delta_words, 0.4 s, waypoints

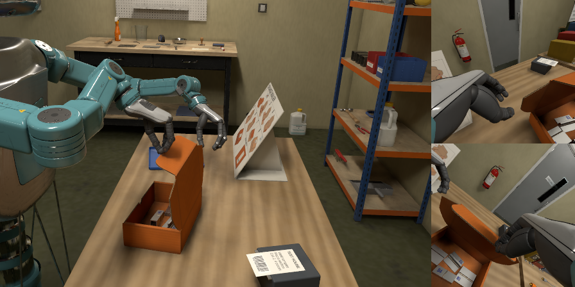R -124 400 933, 14 99 -3, 97 -14 -19, 0, tips 14 42 124, 21 50 125, 4 48 123. L -6 478 1158, -12 82 -56, -98 -2 19, 26, tips 15 -26 124, 21 -68 126, 4 -67 125. Base. Camera 657, 1 38 93, 100 -4 0

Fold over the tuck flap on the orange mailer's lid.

R left 3 down 36 away 1 tipaway 0t502506498i499496498m500502502 L right 0t500500500i500501499m500500501 B500500500
